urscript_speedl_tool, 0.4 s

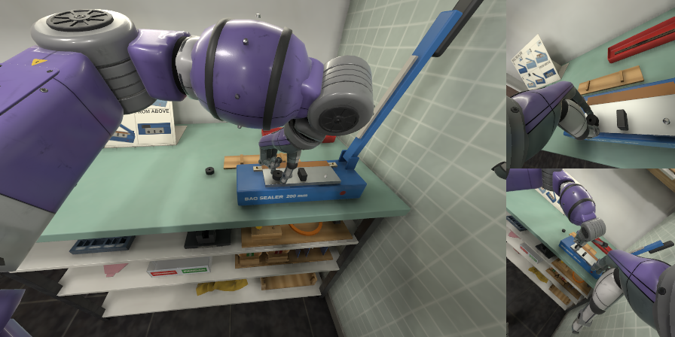R 216 73 46, 0 100 -1, -26 1 97, 96, tips 15 -12 123, 21 106 124, 4 106 125, -13 107 122. L 60 251 310, 0 100 0, 55 0 -84, 11, tips 14 -29 125, 15 -66 126, 6 -43 74, -10 -40 66. Base. Head 22 37. Camera 334, 0 61 80, 100 0 0

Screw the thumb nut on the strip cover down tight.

speedl(in_tool([0.000, 0.000, 0.000, 0.00, 0.00, 0.00]), a=5) # right
rq_move(0) # right
set_thumb([0.000, 0.000, 0.000]) # right
set_index([0.000, 0.000, 0.000]) # right
set_middle([0.000, 0.000, 0.000]) # right
set_ring([0.000, 0.000, 0.000]) # right
speedl(in_tool([0.002, -0.001, 0.000, 0.00, 0.00, 1.93]), a=5) # left
rq_move(255) # left
set_thumb([0.002, -0.027, -0.009]) # left
set_index([0.004, 0.023, -0.008]) # left
set_middle([0.001, 0.000, -0.011]) # left
set_ring([0.000, -0.001, -0.008]) # left
set_base([0.000, 0.000, 0.000])
set_head([0.00, 0.00])
